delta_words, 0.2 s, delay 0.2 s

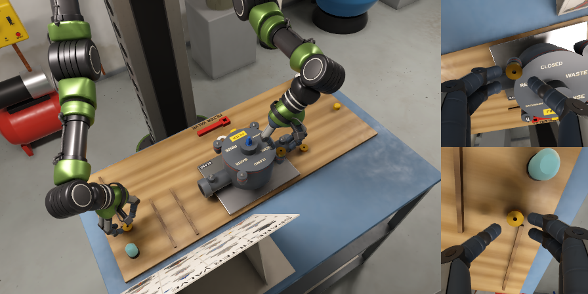R -306 843 399, 0 100 0, -66 0 -75, 35, tips 0 -26 145, 12 25 147, -12 26 147. L 134 718 559, 1 100 0, -98 1 -20, 34, tips 0 26 145, 12 -25 146, -12 -25 147. Base. Camera 903, -4 79 61, 100 5 0

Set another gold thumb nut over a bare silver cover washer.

R right 1 down 29 close 7t500503500i500496500m500496500 L right 0t500501500i500500500m500499500 B500500500
